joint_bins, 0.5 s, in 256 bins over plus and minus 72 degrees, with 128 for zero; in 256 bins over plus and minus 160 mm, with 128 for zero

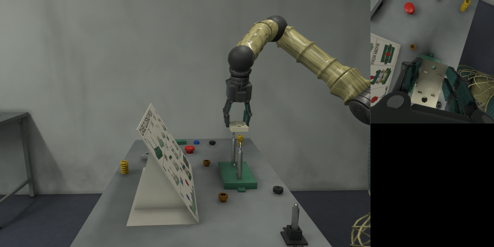R joints 143 42 47 118 116 87 155, 607 -239 204, -4 -27 -96, -99 13 0, 58. Torso joints 456. Camera 946 785 439, -14 -96 -22, -99 15 -2

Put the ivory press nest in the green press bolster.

124 122 131 124 131 127 132 78 128
